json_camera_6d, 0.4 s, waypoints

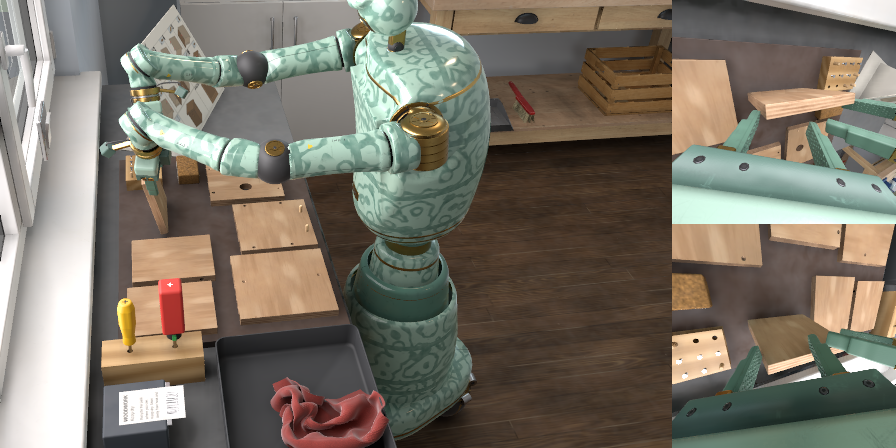R -432 -171 1941, 11 97 22, 39 16 -91, 65. L -413 -108 1858, -6 47 88, 3 -88 47, 65. Base. Camera 1215, 6 -80 -59
{"right": {"position": [-0.432, -0.171, 1.941], "rotation": [0.916, -0.185, 0.356, 0.386, 0.162, -0.908], "gripper": 0.065}, "left": {"position": [-0.413, -0.108, 1.858], "rotation": [-0.998, -0.050, -0.040, 0.026, -0.880, 0.475], "gripper": 0.065}, "base": [0.000, 0.000, 0.000]}

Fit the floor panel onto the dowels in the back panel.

{"right": {"position": [-0.402, -0.175, 1.942], "rotation": [0.913, -0.189, 0.361, 0.389, 0.143, -0.910], "gripper": 0.064}, "left": {"position": [-0.382, -0.115, 1.865], "rotation": [-0.998, -0.055, -0.034, 0.033, -0.889, 0.457], "gripper": 0.064}, "base": [0.000, 0.000, 0.000]}
